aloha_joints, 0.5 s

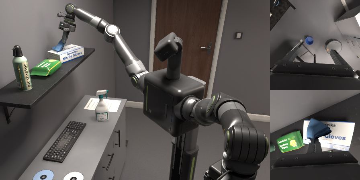R joints -8 130 36 133 -99 18, 360 -713 1489, 33 -7 -94, -82 -51 -25, 3. L joints -51 146 24 -17 103 139, 470 640 1404, 0 0 -100, 0 -100 0, 110. Torso joints 830. Camera 872 831 1920, -51 -73 -45, -82 57 2
[-0.890, 2.552, 0.423, -0.300, 1.802, 2.421, 1.00, -0.141, 2.269, 0.633, 2.329, -1.727, 0.312, 0.03, 0.830]

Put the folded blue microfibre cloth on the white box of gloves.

[-0.894, 2.553, 0.421, -0.298, 1.803, 2.420, 1.00, 0.116, 2.127, 0.806, 2.062, -1.831, 0.526, 0.00, 0.830]
